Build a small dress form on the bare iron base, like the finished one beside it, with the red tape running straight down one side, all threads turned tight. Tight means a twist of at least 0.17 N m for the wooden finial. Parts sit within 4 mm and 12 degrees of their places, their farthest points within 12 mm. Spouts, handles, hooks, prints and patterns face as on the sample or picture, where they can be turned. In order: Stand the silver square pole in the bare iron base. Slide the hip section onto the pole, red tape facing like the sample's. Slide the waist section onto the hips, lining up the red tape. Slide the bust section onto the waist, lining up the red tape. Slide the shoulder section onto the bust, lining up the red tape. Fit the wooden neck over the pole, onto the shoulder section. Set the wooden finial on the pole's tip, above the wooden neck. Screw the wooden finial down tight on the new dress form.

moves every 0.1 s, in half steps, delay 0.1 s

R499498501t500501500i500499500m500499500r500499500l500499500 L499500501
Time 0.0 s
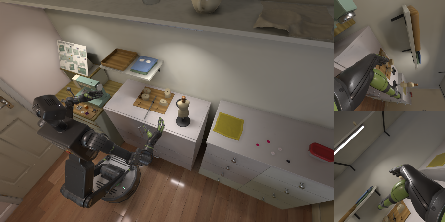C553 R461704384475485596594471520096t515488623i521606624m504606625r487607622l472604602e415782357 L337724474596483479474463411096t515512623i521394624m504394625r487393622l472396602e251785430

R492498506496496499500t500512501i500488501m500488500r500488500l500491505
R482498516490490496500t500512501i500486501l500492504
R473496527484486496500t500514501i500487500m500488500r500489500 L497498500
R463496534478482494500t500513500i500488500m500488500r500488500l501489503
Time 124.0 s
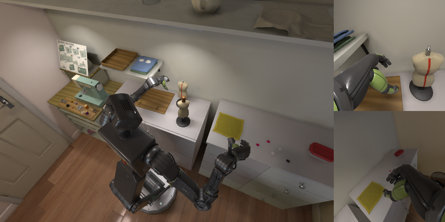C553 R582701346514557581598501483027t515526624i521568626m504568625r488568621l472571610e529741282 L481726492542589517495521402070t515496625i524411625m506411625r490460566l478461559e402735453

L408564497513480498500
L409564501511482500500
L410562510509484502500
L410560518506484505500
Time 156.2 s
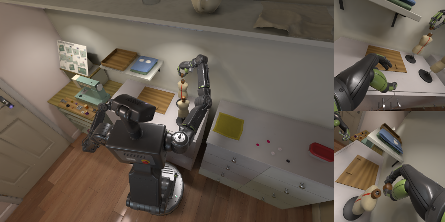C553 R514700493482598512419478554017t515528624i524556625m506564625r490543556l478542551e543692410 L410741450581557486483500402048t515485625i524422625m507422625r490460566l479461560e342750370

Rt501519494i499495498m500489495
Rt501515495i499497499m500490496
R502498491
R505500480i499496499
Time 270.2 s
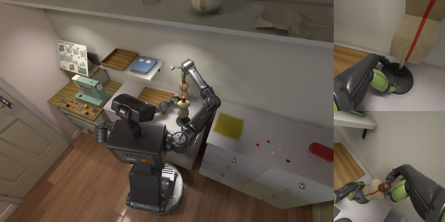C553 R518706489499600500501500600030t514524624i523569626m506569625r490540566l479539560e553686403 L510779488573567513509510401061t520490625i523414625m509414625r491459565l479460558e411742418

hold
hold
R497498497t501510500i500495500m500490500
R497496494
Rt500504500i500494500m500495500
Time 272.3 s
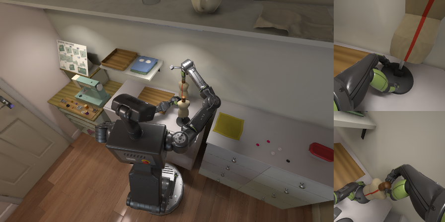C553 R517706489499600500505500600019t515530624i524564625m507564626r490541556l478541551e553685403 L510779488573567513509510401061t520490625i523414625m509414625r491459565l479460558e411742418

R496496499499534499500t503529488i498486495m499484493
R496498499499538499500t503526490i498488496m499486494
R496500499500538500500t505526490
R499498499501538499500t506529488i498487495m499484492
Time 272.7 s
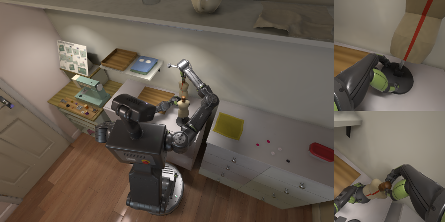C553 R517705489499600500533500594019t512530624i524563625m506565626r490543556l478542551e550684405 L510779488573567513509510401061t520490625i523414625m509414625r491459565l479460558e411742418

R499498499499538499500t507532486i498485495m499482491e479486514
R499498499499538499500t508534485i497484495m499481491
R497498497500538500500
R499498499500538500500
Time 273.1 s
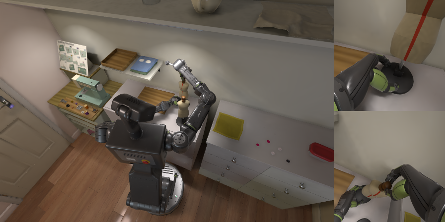C553 R517706489499600500555500584018t512531624i524563625m505564625r490543556l478542551e546682407 L510779488573567513509510401061t520490625i523414625m509414625r491459565l479460558e411742418

R499498499499538499500
R499498499499538499500
R497498497500540500500
R497498497500540500500
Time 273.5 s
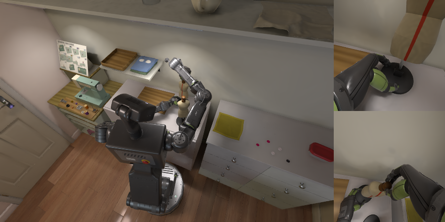C553 R517706489499600500576501565018t512531624i523563625m505564625r490543556l478542551e541681411 L510779488574567513509510401061t520489625i523414625m509413625r491459565l479460558e411742418

R497498497499536499500t510534485i498484494
R497498497499522499500
hold
hold
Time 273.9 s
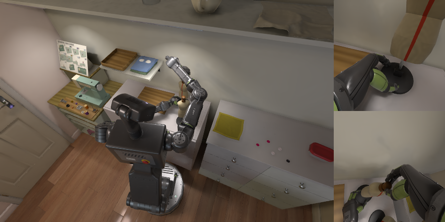C553 R517706488499600500588500548018t512531624i524563625m505564625r490543556l478542551e534680414 L510779488574566513509510401061t520489625i523414625m509413625r491459565l479460558e411742418

R500498497500490500500t509527490i498488496m500486494
R499498499500476500500t503509498i499496499m500495498e521496489
R499498499500456500500t499499500i500501500m500501500
R500498500499436501500t499497500i500503500m500503500
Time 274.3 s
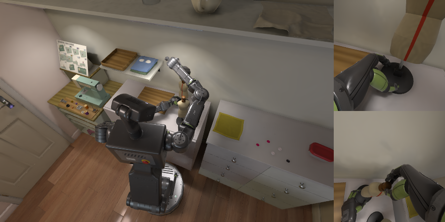C553 R517706488500600500581500559020t513529624i524564625m505564626r490543556l478542551e537680413 L510779488574567513509510401061t520489625i523414625m509413625r491459565l479460558e411742418

R503498500499426501500t499496499i500505500m500505500
R500498500500430500500t501495500i500505500m501506500r500498504l500499504
R499500499500456500500t502497500i500503500m501502500r500499504l500499503
R497498500r500498507l501498506
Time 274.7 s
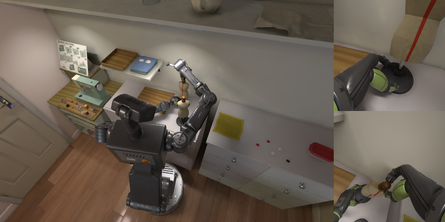C553 R518706488500600500543500590031t513524624i524569625m505570626r490541558l478541553e547682407 L510779488573567513509510401061t520489625i523414625m509413625r491459565l479460558e411742418

Rl500499503
Rt501500500r500500503l500500503
Rm501500500r500500502l500500502
Rr500500502
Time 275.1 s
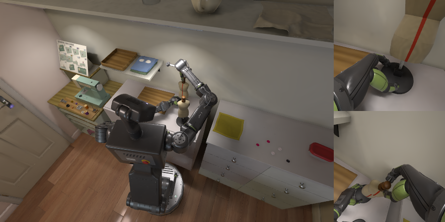C553 R517706489500600500540500591031t514524624i524570625m506569626r490541564l478540557e548683406 L510779488573567513509510401061t521489625i523414625m509413625r491459565l479460558e411742418

hold
R499500499r500500501l501500501
Rr500500501
hold
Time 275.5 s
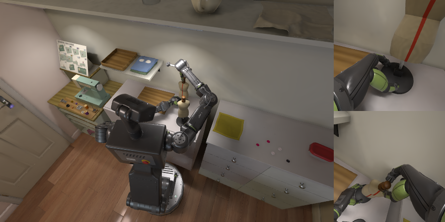C553 R517706488499600500541500591031t515524624i524570625m507569626r490540565l478539559e549683406 L510779488573567513509510401061t521489625i523414625m509413625r491459565l479460558e411742418

hold
R499498501t500510500i500495500m500494500
R497498503
Rt500504500i499495500m500494500
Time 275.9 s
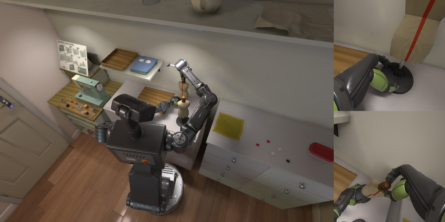C553 R518706489499600500541500591022t515529625i524567626m507566626r490540566l479539559e548683406 L510779488573567513509510401061t521489625i523414625m509413625r491459565l479460558e411742418

Rt501505498i499497499m500496498
R497500500t502518494i498491497m499491496r500500498l500500498
Rt504531487i498486495m499486493r500500497
Rt504534485i498484495m499484493r500500497l501500497
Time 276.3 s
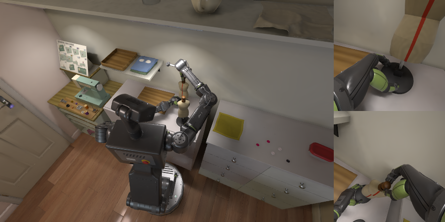C553 R517706489500600500541500591020t515530624i524565625m506564625r490540565l478540558e548683406 L510779488573567513509510401061t521489625i523414625m509413625r491459565l479460558e411742418

Rr500500497
Ri497483494m499484493r500500497l501501498
R499498499500506500500t504532486r500500497l500500498
R499498499500516500500r500500497l500500498
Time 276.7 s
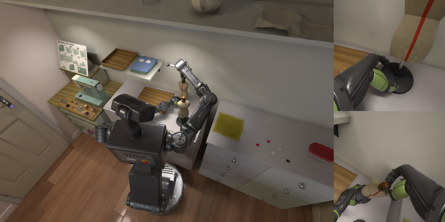C553 R517706489499600500541500591018t515532624i524565625m506564625r490540561l479540555e548683406 L510779488573567513509510401061t521489625i523414625m509413625r491459565l479460558e411742418

R496498499500528500500
R496498499500536500500t504532486r500501497l500501498
R499496499501538499500
R499496499500538500500e474486517
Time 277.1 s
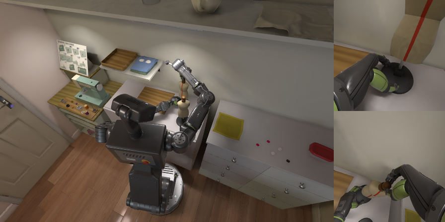C553 R517706489499600500560500580018t512531624i523564625m505564625r490541558l478540553e545682408 L510779488573567513509510401061t520489625i523414625m509413625r491459565l479460558e411742418

R499496499500540500500t508532486r500501499l500501499
R500496497499540499500
R498496496499540499500
R500496497500538500500t512532486i498486495m500482492r500501499l500500499
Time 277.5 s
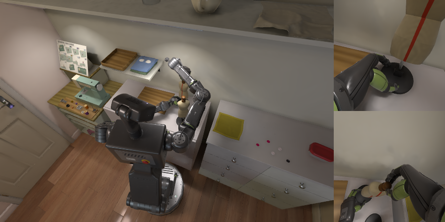C553 R517706489499600500580501560017t509532623i523563625m506565625r490542557l478542552e539680412 L510779488574567513509510401061t520489625i523414625m509413625r491459565l479460558e411742418

R500496497500524500500
hold
Rt514532486i497486495
hold
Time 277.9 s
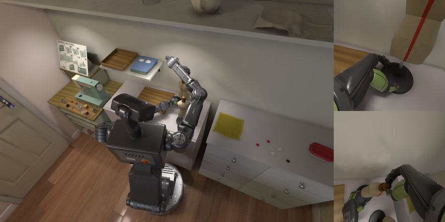C553 R517706489499600500587501548017t509532623i524563625m508565625r490542556l478542551e535680414 L510779488574567513509510401061t520489625i523414625m509413625r491459565l479460558e411742418

R499496499500496500500t511525491i498489497m498486494
R499496499500464500500t503509498i499496499m499495498
R500496497500436500500t499499500i500501500m500501500
R501498496500452500500t498497500i500503500m501503500e540504477
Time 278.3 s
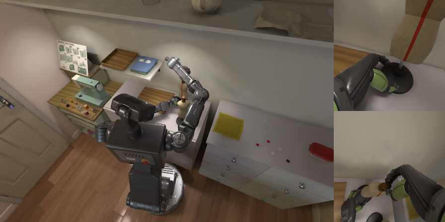C553 R517706489500600500577500563019t510530624i525564625m507565626r490542556l478542551e537680413 L510779488574567513509510401061t520489625i523414625m509413625r491459565l479460558e411742418

R500498497500482500500t498496500i500504500m501505500
R496498502t502487500i500513500m500512500r500500503l501499504
Rt504489500i499510500m499509500r500499504l500499503
Rt505493500i499505500m498504500r500498507l501498505
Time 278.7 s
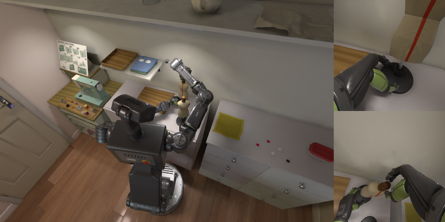C553 R517705489500600500567500574038t510521624i525573625m508575626r490542558l478541553e543680410 L510779488573567513509510401061t520489625i523414625m509413625r491459565l479460558e411743418

Rt503500500m499499500r500500504l500499503 Lm498500501
R500490497t502489500i500511500m499510499r500500504l500500503 L487512496t495504500i500499500l500500501
R499478499l500500503 L480502495t495506500i500497500m498498501r500500501
R497464497t501491500m500509500l501500502 L471488496t495508500i500495500m498496500
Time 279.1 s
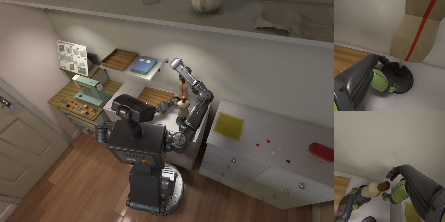C553 R518704489500600500567500574054t514513624i524582626m506582625r490541564l478540557e542680410 L509779488573567513509509401063t520490625i523413625m509412625r491459565l479460559e410743418

R494454492r500499502 L469474493t496507500l500501501
R492448479l501500501 L467462486t498504499m498497500e461492507
R493448466 L462460476m499499500
R495448452 L456464465
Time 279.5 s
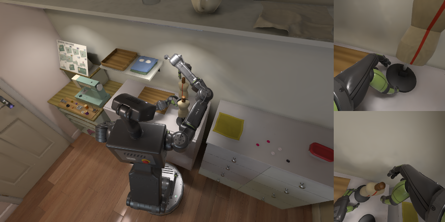C553 R517695486500600500567500574065t515507624i524587625m507587625r490540566l479539559e542676409 L502774486572568513510509401075t515498625i523409625m507408625r491459565l478461560e403743419

R493454439e523470478 L450472454
R492460438e526462472 L447474446
R493466445e520462472 L447478443
R496478463e511474483 L452484448
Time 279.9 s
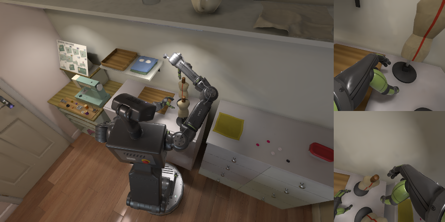C553 R516686474500600501567500574065t515507624i524587625m507587626r490540566l479539559e547669405 L492768476572568513510509401075t515498624i523409625m506408625r491459565l478461560e390745417

R495490485 L461486456
R497498497 L475490471
L490496488
hold
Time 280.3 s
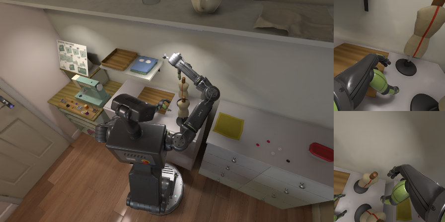C553 R515684471500600500567500574065t515507624i524587625m507587626r490540566l479539559e548666402 L485766468572568513510509401075t515498624i523409625m506408625r491459565l478461560e380747414

hold
hold
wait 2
R497496497 L500502497
hold
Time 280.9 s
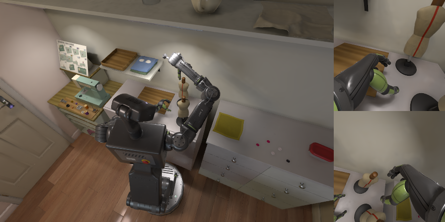C553 R515684471500600500567500574065t515507624i524587625m507587626r490540566l479539559e548666402 L485766468572568513510509401075t515498624i523409625m506408625r491459565l478461560e380747414

hold
R498498496 L499498499
hold
hold
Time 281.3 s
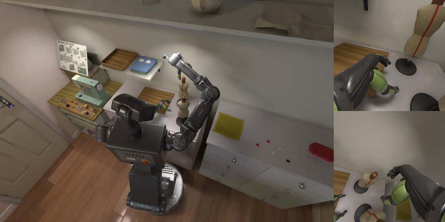C553 R515684471500600500567500574065t515507624i524587625m507587626r490540566l479539559e548666402 L485766468572568513510509401075t515498624i523409625m506408625r491459565l478461560e380748414

hold
hold
hold
hold
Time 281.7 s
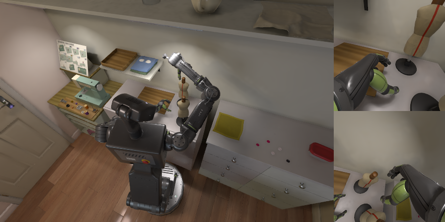C553 R515684471500600500567500574065t515507624i524587625m507587626r490540566l479539559e548666402 L485766468572568513510509401075t515498624i523409625m506408625r491459565l478461560e380748414

hold
hold
hold
hold
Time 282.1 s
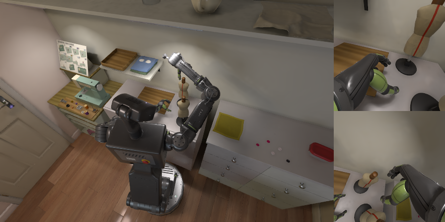C553 R515684471500600500567500574065t515507624i524587625m507587626r490540566l479539559e548666402 L485766468572568513510509401075t515498624i523409625m506408625r491459565l478461560e380748414

done
